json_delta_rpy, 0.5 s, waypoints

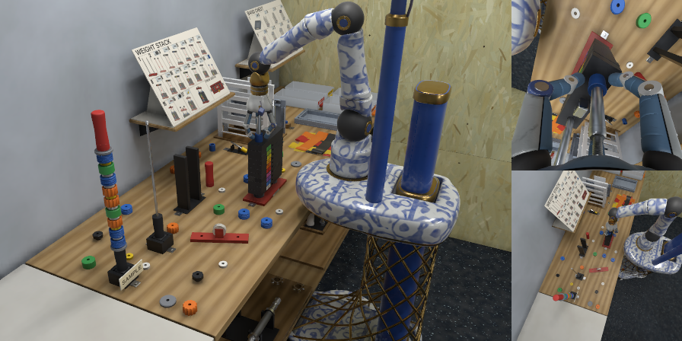R 386 39 266, 0 0 -100, 100 0 0, 39, tips 0 -28 147, 24 14 147, -24 14 147. Base. Camera -309 1477 955, 39 -79 -46, -90 -44 0

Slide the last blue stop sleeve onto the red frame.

{"arm": {"position": {"x": 12.1, "y": -10.4, "z": 74.9}, "rotation": {"roll": 0.6, "pitch": -1.0, "yaw": -1.2}, "grip": 0.35, "thumb": {"thumb_x": 0.0, "thumb_y": -4.4, "thumb_z": -0.1}, "index": {"index_x": 5.1, "index_y": 2.4, "index_z": 0.0}, "middle": {"middle_x": -4.3, "middle_y": 2.5, "middle_z": 0.0}}, "base": {"forward": 0.0, "left": -0.1, "turn_left": 0.0}}
